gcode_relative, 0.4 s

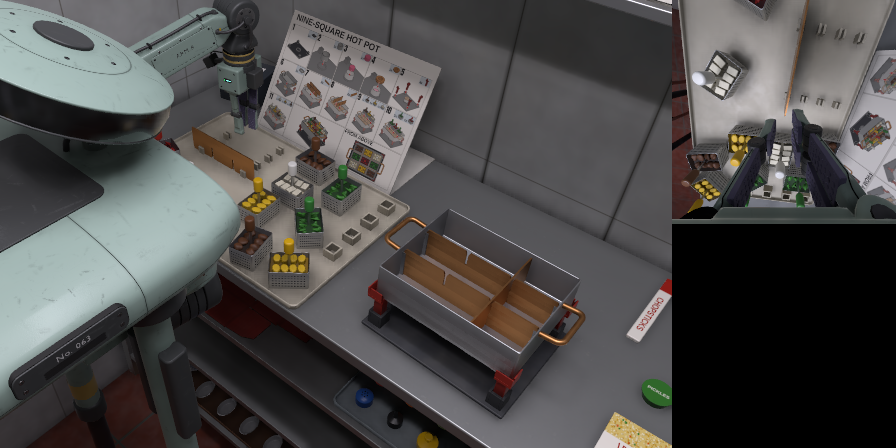R 655 291 159, 0 -1 -100, 98 18 0, 20. Base. Camera -165 -602 945, 59 45 -66, 64 -77 4

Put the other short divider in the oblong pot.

G91 G1 X4.5 Y70.0 Z-38.4 A0.4 B0.0 C-8.1 S20.0
